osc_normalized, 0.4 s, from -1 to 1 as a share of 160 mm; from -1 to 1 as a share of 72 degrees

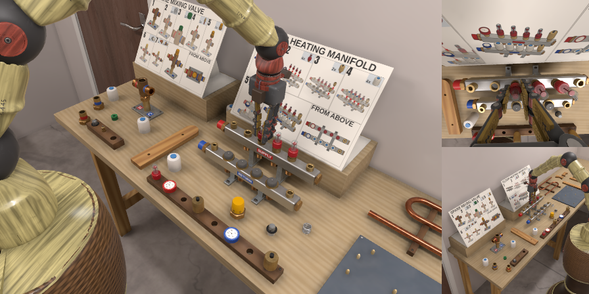R 571 -373 149, 0 0 -100, -35 -94 0, 25. Base. Camera -201 -558 760, 70 29 -65, 38 -92 0

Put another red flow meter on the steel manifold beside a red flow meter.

[0.001, 0.002, -0.001, 0.000, 0.000, 0.000, 0.40, 0.000, 0.000, 0.000]
